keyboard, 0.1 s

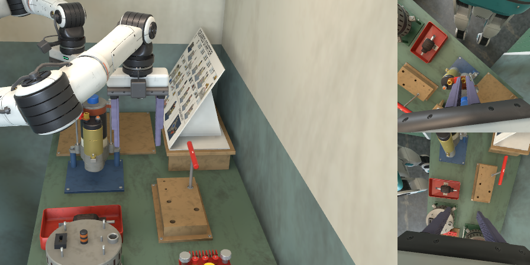R -102 557 995, 1 100 0, 99 -1 15, 80. L -301 613 1252, 0 100 0, -85 0 53, 14. Base. Camera 846, 3 47 88, 100 -7 0

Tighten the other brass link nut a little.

L> z15
